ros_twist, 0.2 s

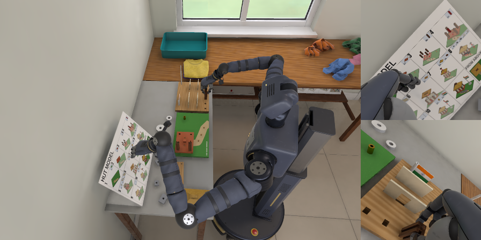R 459 -427 82, 0 0 -100, 96 27 0, 5, tips 15 32 124, 16 59 125, 6 44 70, -10 40 63, -21 39 56. L 574 242 243, 0 0 -100, -100 0 0, 96, tips 15 12 123, 21 -106 124, 4 -106 125, -13 -107 122, -28 -104 102. Base. Camera 201 717 1187, 24 -59 -77, -94 -33 -4

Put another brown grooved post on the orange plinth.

right_twist: {linear: {x: -0.005, y: 0.024, z: 0.070}, angular: {x: 0.00, y: 0.00, z: 0.00}}
right_gripper: {position: 0.000}
right_thumb: {thumb_x: 0.000, thumb_y: -0.007, thumb_z: 0.003}
right_index: {index_x: 0.001, index_y: -0.007, index_z: -0.003}
right_middle: {middle_x: 0.000, middle_y: 0.001, middle_z: -0.008}
right_ring: {ring_x: 0.000, ring_y: 0.000, ring_z: -0.006}
right_little: {little_x: 0.001, little_y: 0.003, little_z: -0.008}
left_twist: {linear: {x: 0.000, y: 0.000, z: 0.000}, angular: {x: 0.00, y: 0.00, z: 0.00}}
left_gripper: {position: 0.096}
left_thumb: {thumb_x: 0.000, thumb_y: 0.000, thumb_z: 0.000}
left_index: {index_x: 0.000, index_y: 0.000, index_z: 0.000}
left_middle: {middle_x: 0.000, middle_y: 0.000, middle_z: 0.000}
left_ring: {ring_x: 0.000, ring_y: 0.000, ring_z: 0.000}
left_little: {little_x: 0.000, little_y: 0.000, little_z: 0.000}
cmd_vel: {linear: {x: 0.000, y: 0.000}, angular: {z: 0.00}}
